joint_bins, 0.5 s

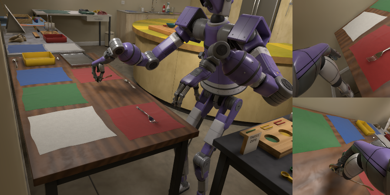R joints 58 22 -14 87 -6 -102 62, 581 -336 941, 3 1 -100, 49 -87 0, 0, tips 15 38 123, 23 52 125, 6 52 125, -10 43 56. L joints 54 54 -22 125 49 -90 37, 474 249 1034, 0 0 -100, -100 7 0, 96, tips 15 12 123, 21 -106 124, 4 -106 125, -13 -107 122. Torso joints 471. Base. Camera 1109 815 1409, -55 -72 -41, -81 58 8

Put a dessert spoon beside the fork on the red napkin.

127 121 123 144 134 117 117 0 128 128 128 128 128 128 128 128 128 128 128 128 127 130 130 126 130 130 126 255 128 128 128 128 128 128 128 128 128 128 128 128 128 128 128 128
